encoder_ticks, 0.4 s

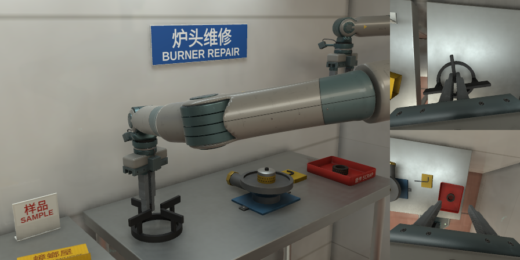R joints 112 48 -104 105 -76 88 -125, 586 -277 288, 0 0 -100, 0 -100 0, 84. L joints 74 59 -84 72 -96 81 -154, 647 543 60, 0 0 -100, 22 -97 0, 9. Torso joints 726. Base. Camera -298 1096 559, 77 -59 -24, -61 -79 -2
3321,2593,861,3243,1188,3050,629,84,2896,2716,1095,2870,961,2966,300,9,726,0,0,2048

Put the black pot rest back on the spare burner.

3322,2596,861,3246,1187,3049,630,84,2946,2732,1110,2900,970,3030,312,0,726,0,0,2048
